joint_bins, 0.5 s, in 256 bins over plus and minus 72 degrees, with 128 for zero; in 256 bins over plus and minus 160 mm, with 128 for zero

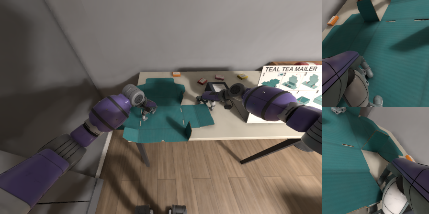R joints 86 48 -80 64 109 -36 -53, 608 -268 4, 9 2 -100, 67 74 7, 27, tips 16 18 106, 16 76 108, 6 44 75, -10 40 66. L joints 65 23 -47 89 39 -77 8, 526 67 5, -18 13 -98, -80 56 22, 27, tips 17 -18 106, 16 -76 107, 6 -43 74, -10 -40 66. Torso joints 424. Base. Head 0 50. Camera 165 0 522, 64 0 -76, 0 -100 0

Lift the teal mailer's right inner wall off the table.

132 131 130 137 128 124 138 72 127 128 128 128 128 128 128 128 128 128 128 128 128 128 128 128 128 128 128 84 128 128 128 128 128 128 128 128 128 128 128 128 128 128 128 128 128 128
